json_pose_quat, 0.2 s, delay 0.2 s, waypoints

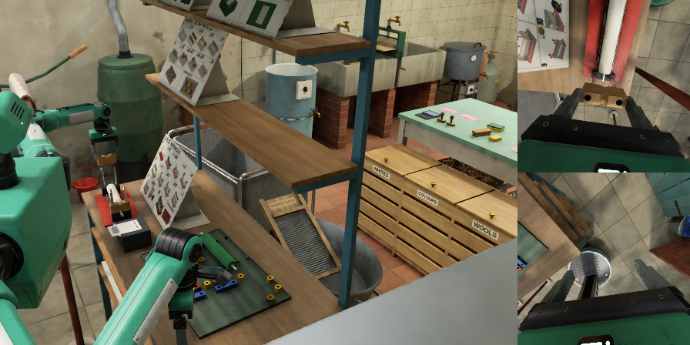R 506 -278 1186, 0 0 -100, 0 -100 0, 110. L 53 924 1071, -1 -1 -100, -93 -37 1, 79. Base. Camera 621 -1097 1957, 5 90 -44, 100 -5 0
{"right": {"position": [0.506, -0.278, 1.186], "rotation": [0.000, 1.000, 0.000, -0.001], "gripper": 0.110}, "left": {"position": [0.053, 0.924, 1.071], "rotation": [0.005, 0.828, -0.561, 0.000], "gripper": 0.079}, "base": [0.000, 0.000, 0.000]}

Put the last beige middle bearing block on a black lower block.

{"right": {"position": [0.506, -0.279, 1.186], "rotation": [0.000, 1.000, 0.000, 0.000]}, "left": {"position": [0.051, 0.928, 1.063], "rotation": [0.004, 0.828, -0.561, -0.001], "gripper": 0.069}}
